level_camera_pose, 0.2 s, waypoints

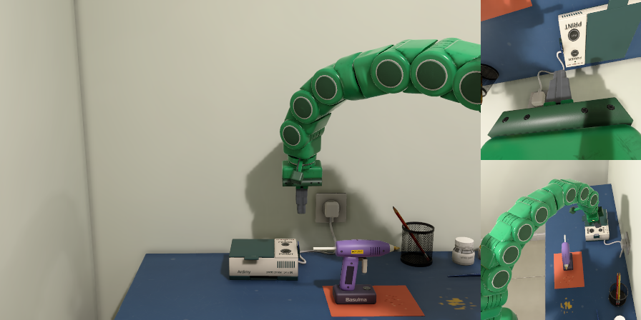R 147 412 1329, 2 97 25, -100 1 5, 0. Camera 584, 0 21 98, 100 1 0
R537603582502597525400501505000

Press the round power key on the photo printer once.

R531613587501595531400500505000
